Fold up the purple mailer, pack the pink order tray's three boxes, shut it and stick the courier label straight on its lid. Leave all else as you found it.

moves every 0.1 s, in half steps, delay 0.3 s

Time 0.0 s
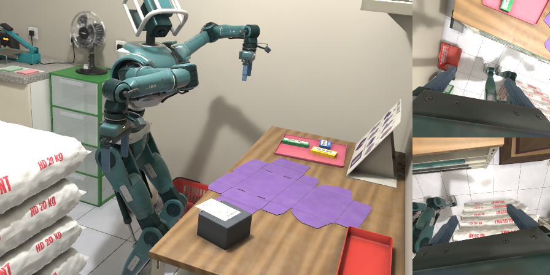C519 R447632552501600501473501404110e491575612 L560608777501600500474500404110e514566835

hold
R500504500 L500504500
R500518500e500516500 L500516500e500516500
R500534500e500534500 L500534500e500534500
R500544500e500544500 L500546500e500544500
R500552500e500546500 L500552500e501546502
R500548500e500544500 L500546500e501544502
R500540500e500540500 L500540500e500540500
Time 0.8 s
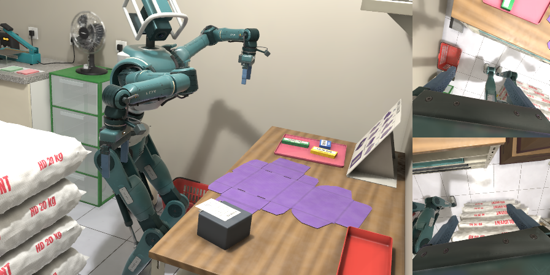C519 R447636552501600501473501404110e491579612 L560612777501600500474500404110e514570835

R500538500e500540500 L500538500e500538500
R500536500e500538500 L500536500e500538500
R500536500e500538500 L500538500e500538500
R500532500e500536500 L500532500e499536498
R500520500e498526501 L500518500e499528498
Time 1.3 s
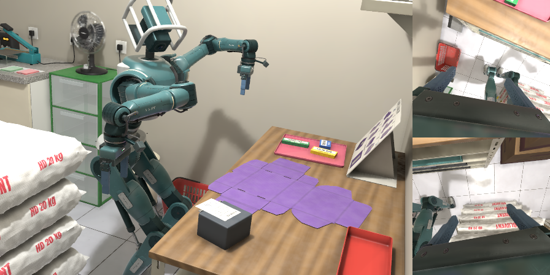C519 R447650552501600501473501404110e491591612 L560626777501600500474500404110e515582836

hold
hold
R500500500
hold
hold
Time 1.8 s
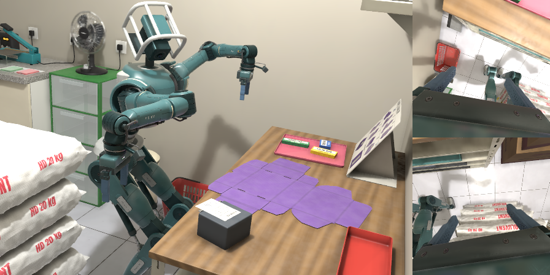C519 R447655552501600501473501404110e491599612 L560631777501600500474500404110e514590835

L500502500 B500500495
B502501481
B503502464
B504502453
B504502454
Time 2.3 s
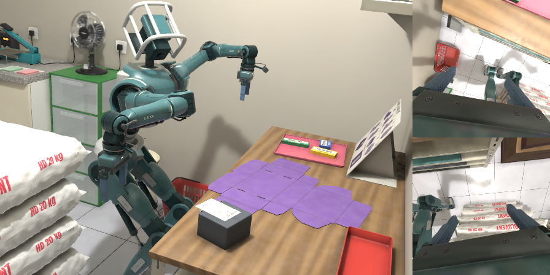C519 R445655552501600500472501404110e491599612 L561631776501600500473500404110e515590835

B503502465
B501501484
B500500497
B500500499
B500500497
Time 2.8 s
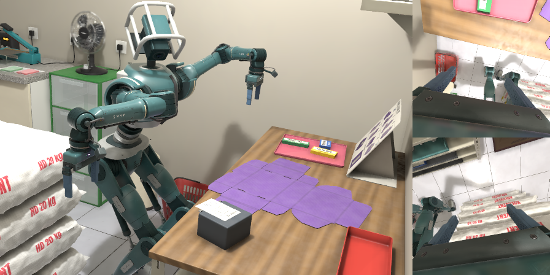C519 R422655554501600501459501409110e475599606 L569631758501600500459500409110e533590823

B500500495
B500500493
B501501491
B501501490
B501501488
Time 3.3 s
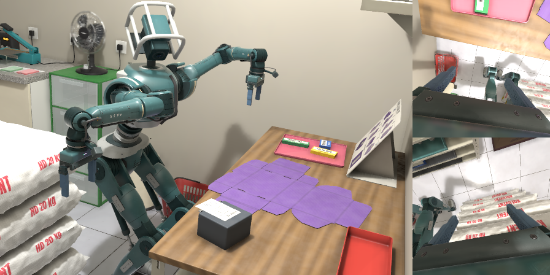C519 R419655555501600500457501410110e473599606 L570631757501600500457500410110e534590822

B501501487
B501501486
B501500486
B501500485
B501501484
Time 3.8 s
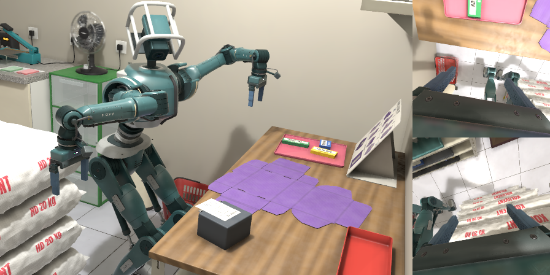C519 R412655556501600500453501412110e469599605 L572631751501600500453500411110e539590818

B501501483
B502501483
B502501483
B501501483
B501501483
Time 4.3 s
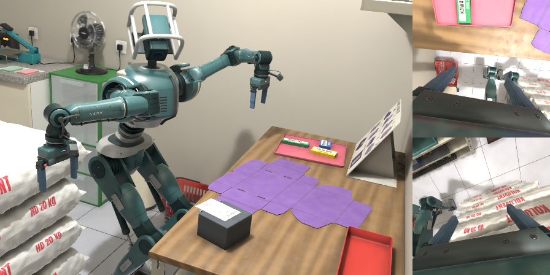C519 R402655559501600500448501415110e462599604 L574631743501600500448500415110e545590813

B501501484
B501501484
B501501484
B502500485
B502500487
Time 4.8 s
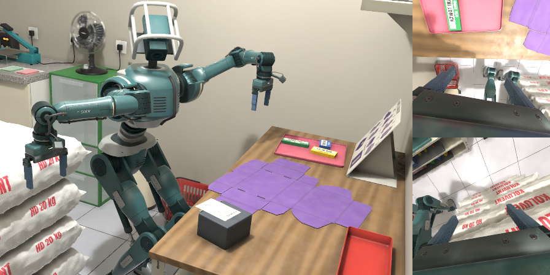C519 R392655562501600500442501418110e455599603 L575631735501600500443500418110e551590806

B501501488
B500501488
B500500489
B501500491
B501501493
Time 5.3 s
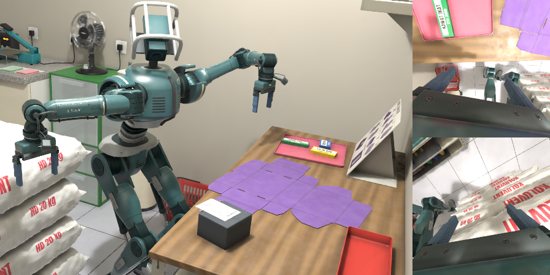C519 R384655565501600500438501422110e449599603 L576631728501600500438500421110e556590800

B501501495
B500500496
hold
B500500499
B500500499
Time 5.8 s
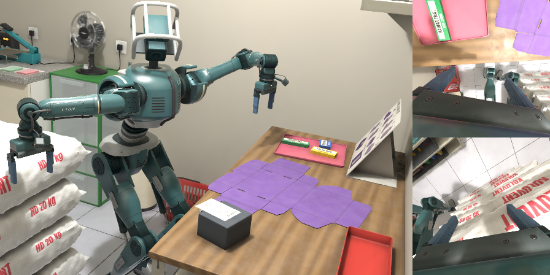C519 R380655567501600500436501423110e445599603 L577631724501600500436500423110e559590796

B500500497
B501500496
B501501495
B500501493
B500500492
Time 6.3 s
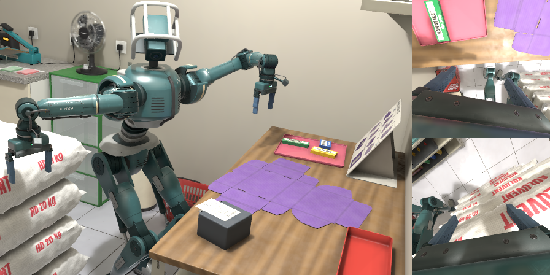C519 R378655568501600500435501424110e444599603 L577631723501600500435500424110e560590796

B501500492
B501500493
B501500493
B500501493
B500501494
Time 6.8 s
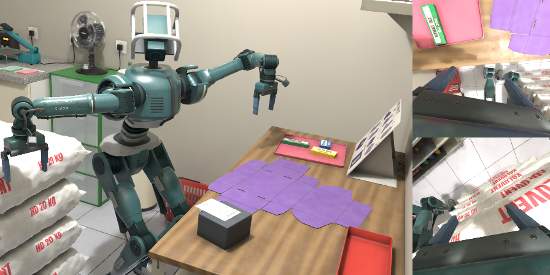C519 R375655569501600500433501426110e441599603 L577631719501600500433500426110e562590793

B500500495
B501500497
B500500498
hold
hold
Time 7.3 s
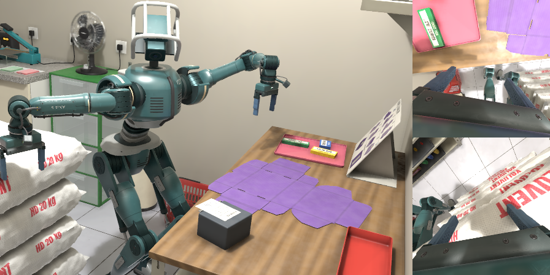C519 R371655571501600500431501427110e439599603 L577631717501600500432500427110e564590790

hold
hold
R500500500500500500500
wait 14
R467494557525494515460 L509506487496492502460
R432482615551488529460 L518510472491484504460
R411464659569496534460 L521512468489480505460
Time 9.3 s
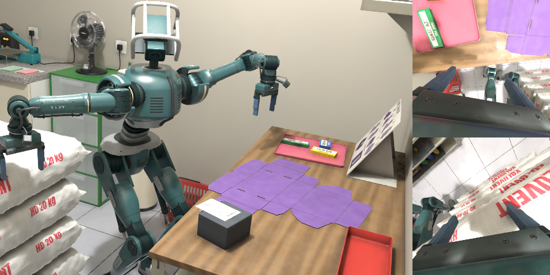C519 R371655571501600500432501427110e438599603 L577631716501600500431500427110e564590789

R400448688578510534460 L516508473488480503460
R497506495494504496500 L488492512499504498460 B500500500
R512512474495498494515 L482488519505512497460
R510506489 L497496504504504498460
L502502499500500500460
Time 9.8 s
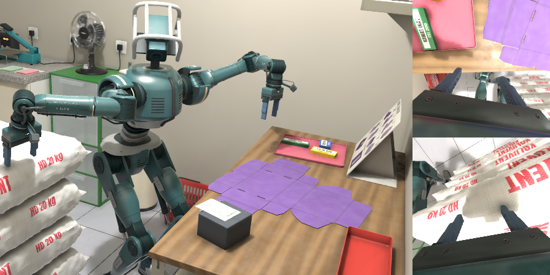C519 R364649586483596521444508418080e441603603 L582634710497600492442492419082e565590786

L498498501500500500460
R496502497500502500500 L500498500500500500460
L499500498500500500463
hold
R497504499
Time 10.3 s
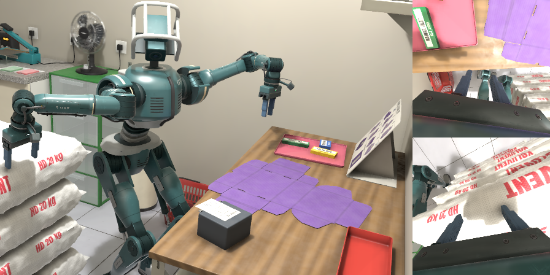C519 R366650582485597518445507417091e442602603 L580633713498600495438495421037e565591788

hold
L499498498
R497494499e499494498 L499488498e499486498
R497478499e499478498 L499472498e498470501
R498462501e500462500 L500460500e500460500
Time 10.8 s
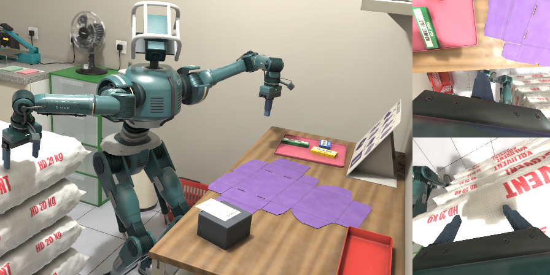C519 R366650582485597518445507417094e442602603 L580633713498600495438495421000e565591788

R500454500e500456500 L501456502e500456500
R502456499e500456500 L500458500e500456500
R500468500e500464500 L500468500e500464500
R500484500e500482500 L500486500e500482500
hold
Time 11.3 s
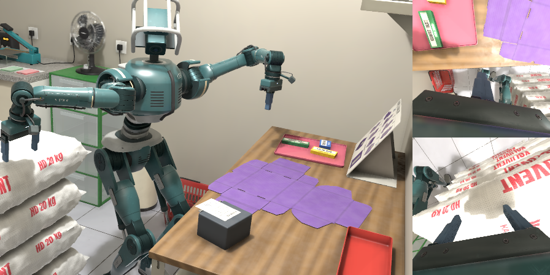C519 R366642582485597518445507417095e442595603 L580625713498600494438495421000e565582788

hold
hold
hold
R468474564529500515460 L508506498496492500500
R437446624556502531460 L514514498492482502500
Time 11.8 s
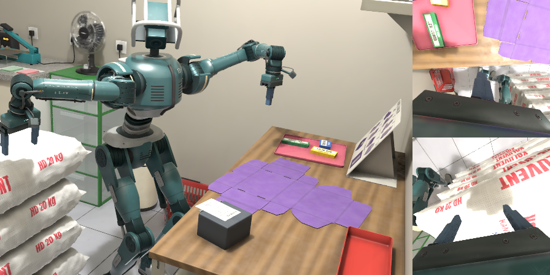C519 R366638582486597518445507417095e442590603 L580621713498600495438495421000e565578788

R439424639564506534460 L518518500493480503500
R455406631564508530460 L520516500492480502500
R477392621565512525460 L519516498490480502500
R495380613564518523460 L519516498490480502500
R518358609566524522460e488538497 L519516498492480502500
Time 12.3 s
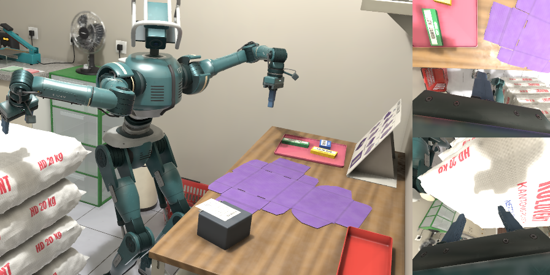C519 R354625606468578554439527425068e441598602 L583623712498599489449490415000e565580789

R540340605568532523460e486536498 L519516498492482502500
R567334592566538522463e481534498 L519516498490482502500
R589340573559542519500 L520516500490480502500
R609350553552544518500 L520516500492480502500
R624362539546548518500 L519516498492480502500
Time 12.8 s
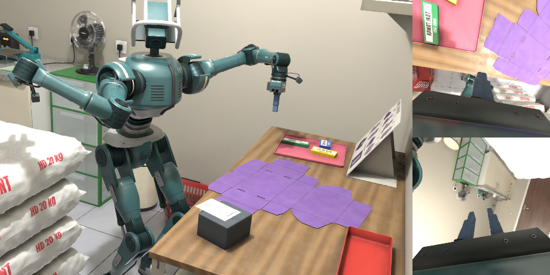C519 R358587637474525593419546465023e437608600 L589628712499598480466481408000e565584793

R648370528542556518500 L519516498490480502500
R669378516539562517500e471516498 L520516500490480502500
R685396504531566519500e472510497 L520516500490480502500
R696416495522568519500 L521516497490480502500
R699438487512568516500 L519516498493482503500
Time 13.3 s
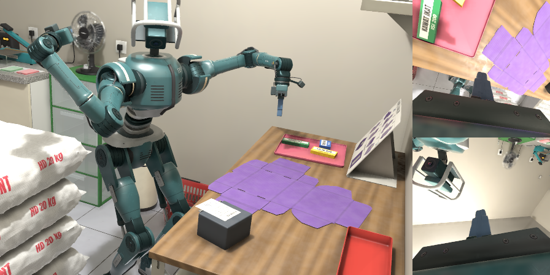C519 R388551649513484598409537518000e431616600 L594632711501596472483473405000e564587796

R697460483503570516500 L519516498492482502500
R702482483491572518500e461466496 L522516499490480502500
R706502488478572519500e476446496 L520516500490480502500
R704524493462566518500e499430498 L520516500492480502500e498506505
R696544499447560518500e527424501 L520516500492480502500e498510505
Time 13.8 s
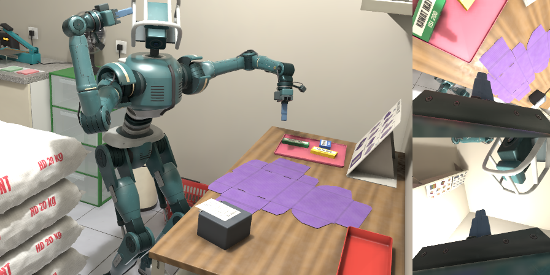C519 R441530648570477567435518574000e421614599 L599637711505593465501465406000e564591798

R683566510434548520500e556426507 L522514499490480502500e497514508
R669584521425536524500 L522516499490480502500e500514504
R654602523418522527500 L522516499492482502500
R640618521412510530500 L520516500492482502500
R622628511417498534500 L520516500490480502500
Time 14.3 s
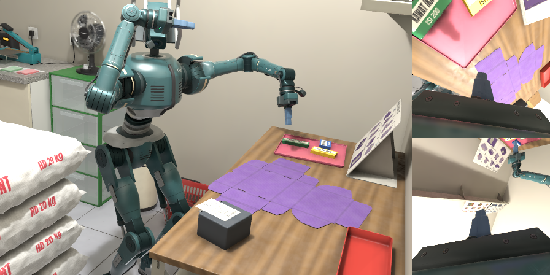C519 R500541649598513516480552583000e426596599 L606641711511590457522456413000e563594800

R604636505420488537500 L520516500490480502500
R590646494426480541500 L520516500492480502500
R579654485430474544500 L520514500492480502500
R562656478436470543500 L522514499490480502500
R547658469443466544500 L520516500490480502500
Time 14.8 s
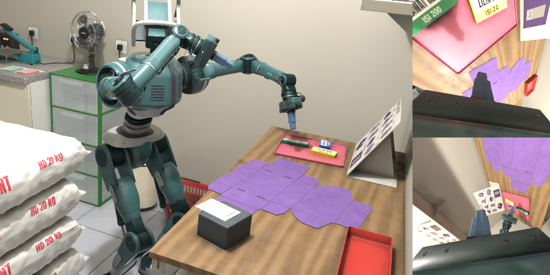C519 R532571653591541493463588531000e446590604 L611646711517587453537450421000e563596801

R535662457448462544500 L520516500492482502500
R525666449454458543500 L522516499492482502500
R512660446460458543500 L520516500491480504500
R501646445468460539500 L520516500491480504500
R493628448473462532500 L521514501492480502500
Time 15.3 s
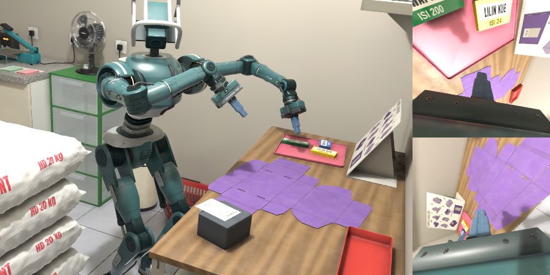C519 R549619644570570484430560460000e454597607 L617650711525582449553444436000e563598802

R489608452479468525500 L518514500492482502500
R491562471488480517500 L511508499494490501500
R497518493 L504502500
hold
R500498500
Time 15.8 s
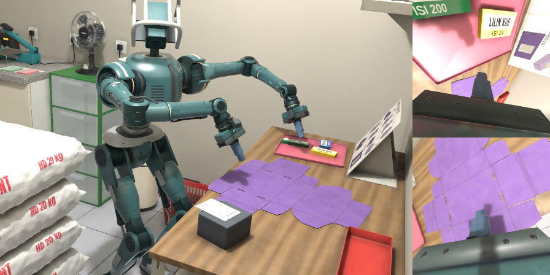C519 R549655630551585484437523426000e453608606 L622655711532579448564441451000e563599801

B500500499
B502501490
R500500500 B505503473
B508505456
B510507445
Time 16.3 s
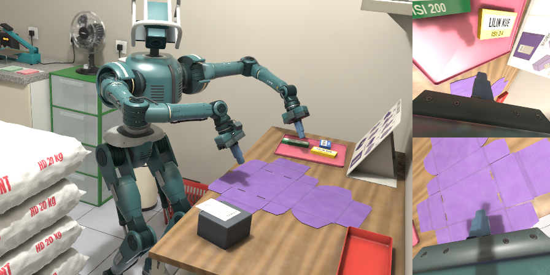C519 R548655629550585484438522425000e453608606 L623655710532579447564441451000e563599801

B512508440
B512507441
B510506448
B507504461
B504502479
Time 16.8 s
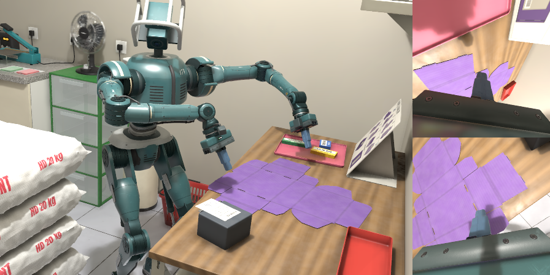C519 R534655611546585475425522438000e438608606 L623654676521579442554441440000e580599779

hold
hold
hold
hold
hold
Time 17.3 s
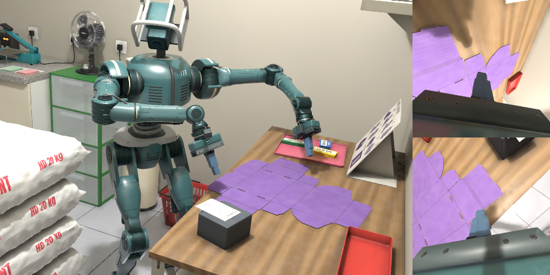C519 R526655602543585470419522446000e427608607 L620655659516579440548441435000e589599762

R506532499 L504534500
R510564498 L510566502
R512578497 L512578501500498500500
R511570495 L510572502
R506554499 L504558503
R502538499 L501540502
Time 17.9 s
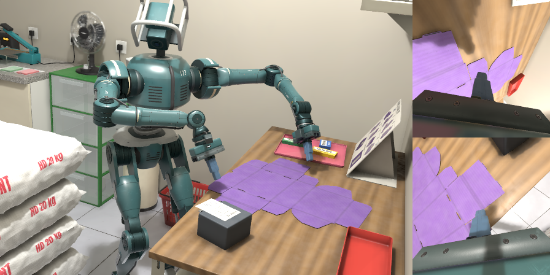C519 R526660602543585470419522446000e429612608 L620660659516579440548441435000e589600761

R498520501 L500518500
hold
L501512502504500503500
hold
hold
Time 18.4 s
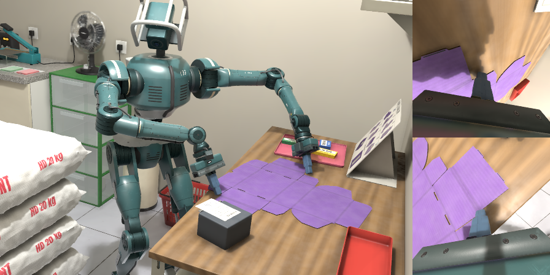C519 R528674602544585470419523445000e431618609 L622674659517578440548440436000e590602757

R493510499501498502500 L484510503503498501500
R487510500501496502500 L467508504e499508516
R477510498501496502500 L446508507502496504500e497514521
R465510496502496504500 L436508510502496504500
R460510494502496504500 L438508513503494501500
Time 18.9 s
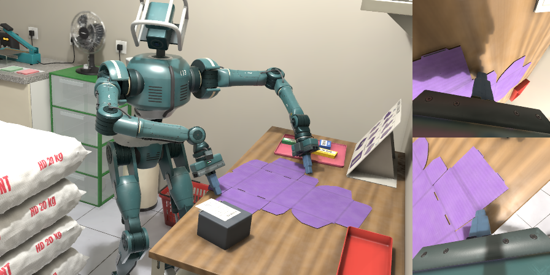C519 R528674602544584470420523445000e430618609 L622674659517578440548440436000e590602758

R460510494502494504500 L438510513503494501500
R460510494502494504500 L442510512502494504500
R464510493502496504500 L448510511502496504500
R468510493501496502500 L457512511504496503500
R474510492 L467512509
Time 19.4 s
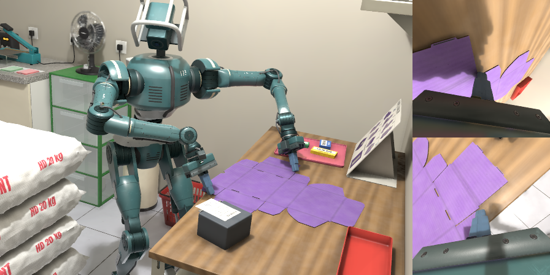C519 R522674601546584472422523441000e422617607 L609673661520578441551440439000e589604764

R484508494502498504500 L480512505504498503500
R492508497
hold
hold
R510496484499498503500 L520500506504498503500
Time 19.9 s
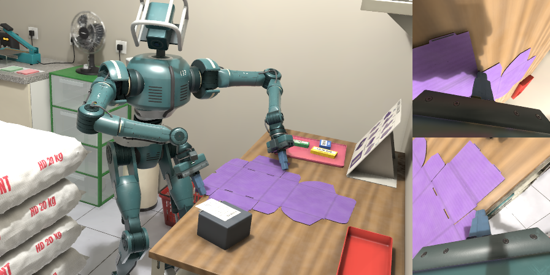C519 R515674600547584475425523438000e415617607 L599673663523578441553439441000e588605766

R520488473499494503500 L539492508504494503500
R519502478 L536504505
R507516492 L512518503
R500516500 L501516502
hold
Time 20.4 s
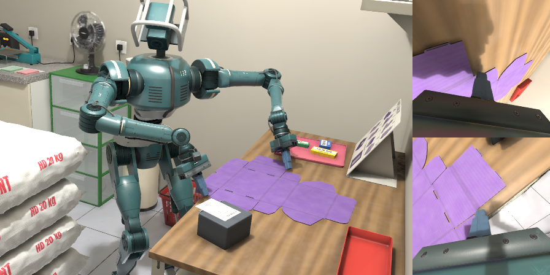C519 R518673596547585476427522436000e417616607 L604673664523579443556441442000e588605767

hold
R494512505 L491510500
R490510511501502502500 L481508498
R484510518503504501500 L471508496502504504500
R481510522504504503500 L467508496
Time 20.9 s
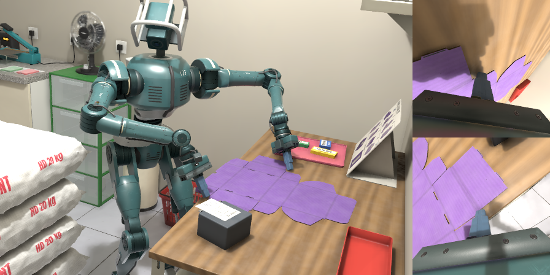C519 R518674596548584475427522435000e418617607 L604674664524578442555440442000e588605766

R482510519 L469508495502504504500
R486508513504502503500 L478508495501504502500
R492508511 L480508496
hold
hold
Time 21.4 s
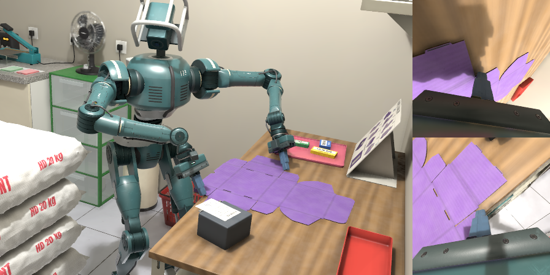C519 R515674599547584474425522437000e415617607 L600674664523578443554441441000e588605766

hold
R501478506503498501540 L489478496
R504454514501496502540 L491450495501502506500
R514458540495488503540 L507446497494500511500
R525484572492478506540 L514464498490498520500
R530498588489472510540 L522482496487496528500
